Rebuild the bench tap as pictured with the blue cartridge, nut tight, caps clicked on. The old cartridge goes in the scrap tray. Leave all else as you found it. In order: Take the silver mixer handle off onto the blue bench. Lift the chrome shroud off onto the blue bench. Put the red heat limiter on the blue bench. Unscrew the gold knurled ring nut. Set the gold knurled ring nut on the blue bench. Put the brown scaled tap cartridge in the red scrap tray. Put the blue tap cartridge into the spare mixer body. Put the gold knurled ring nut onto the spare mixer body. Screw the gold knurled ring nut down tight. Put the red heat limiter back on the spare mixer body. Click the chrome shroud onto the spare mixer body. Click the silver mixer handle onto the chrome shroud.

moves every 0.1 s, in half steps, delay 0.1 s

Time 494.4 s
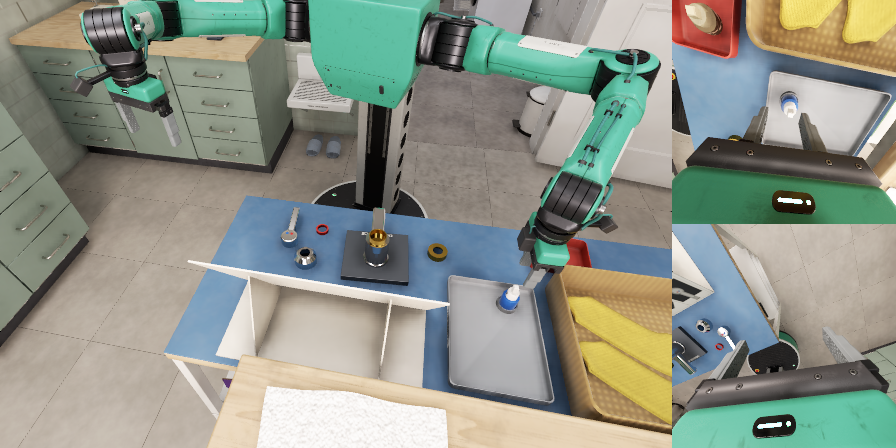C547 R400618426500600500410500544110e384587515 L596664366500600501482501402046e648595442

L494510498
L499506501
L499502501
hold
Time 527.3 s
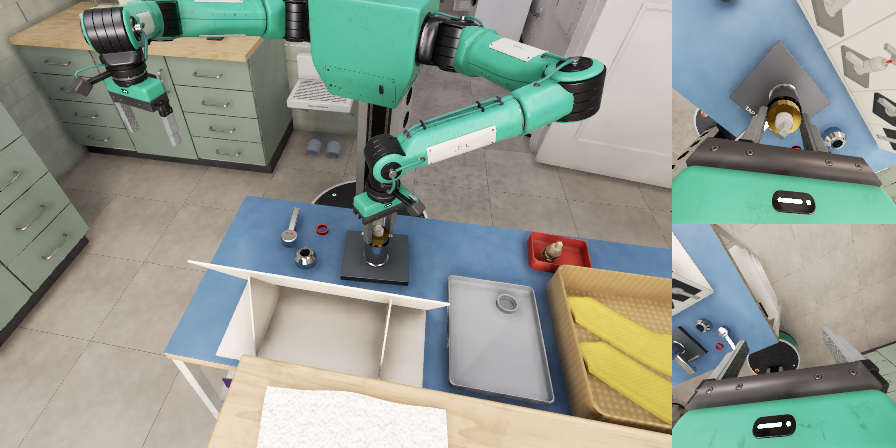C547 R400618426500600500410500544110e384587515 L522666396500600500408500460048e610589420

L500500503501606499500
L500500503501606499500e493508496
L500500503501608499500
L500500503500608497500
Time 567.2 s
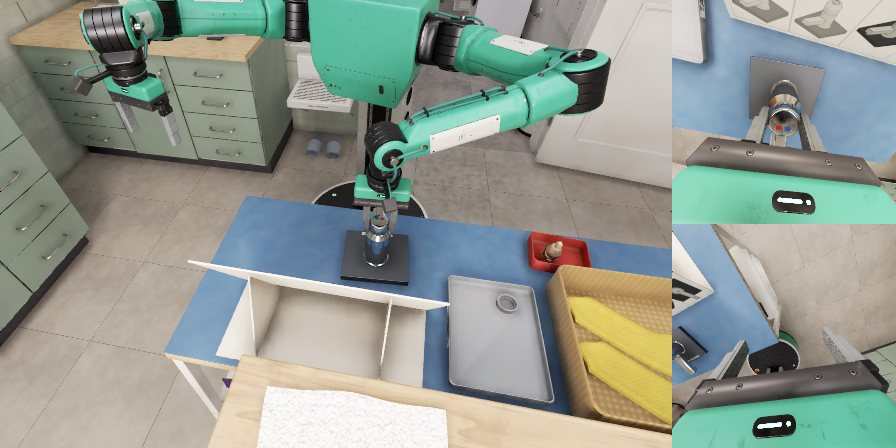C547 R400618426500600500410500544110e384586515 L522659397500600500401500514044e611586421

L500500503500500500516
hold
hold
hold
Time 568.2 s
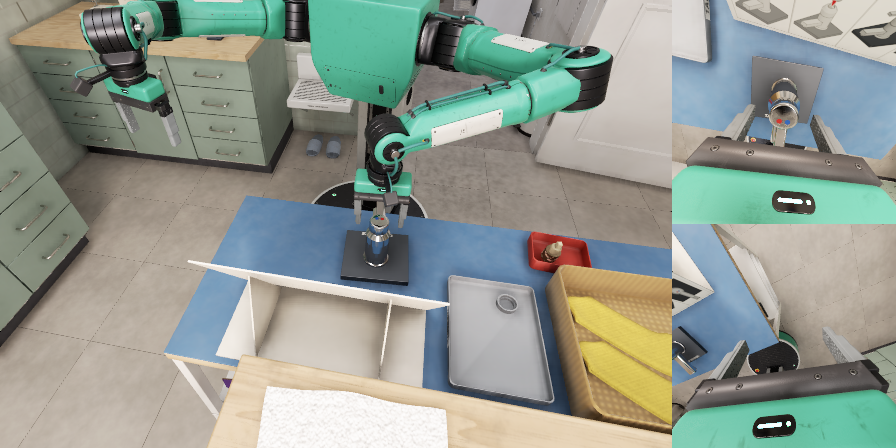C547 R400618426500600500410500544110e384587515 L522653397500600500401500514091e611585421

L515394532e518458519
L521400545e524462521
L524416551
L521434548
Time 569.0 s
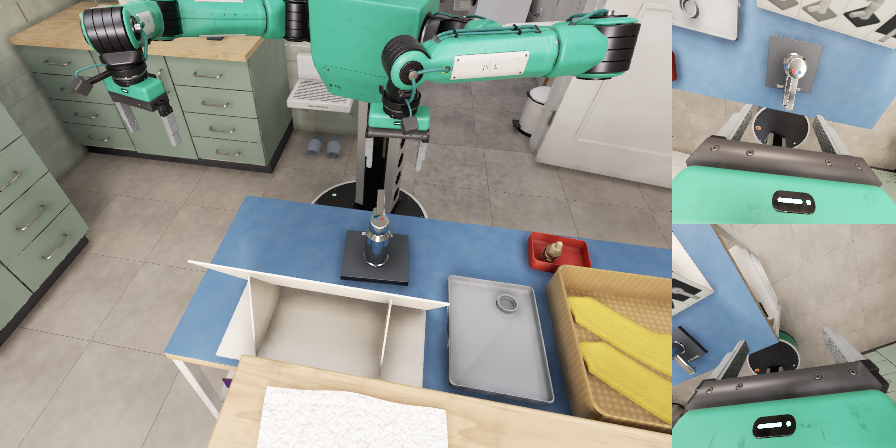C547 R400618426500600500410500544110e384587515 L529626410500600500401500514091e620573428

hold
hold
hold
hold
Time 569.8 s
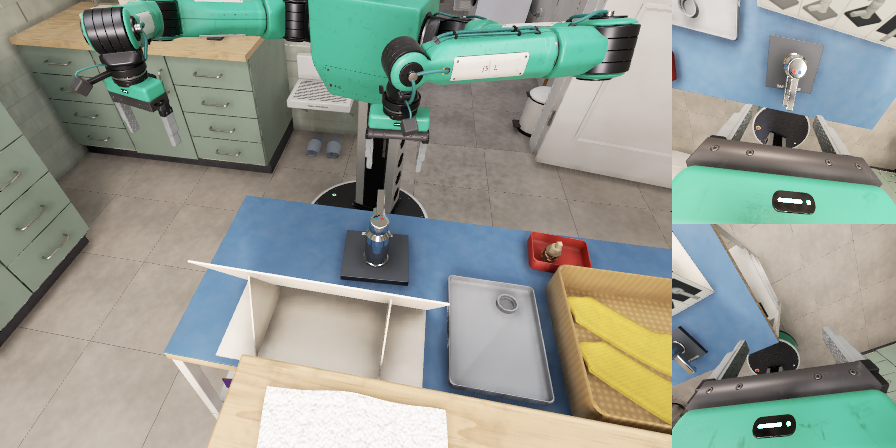C547 R400618426500600500410500544110e384587515 L529626410500600500401500514091e620573428

done
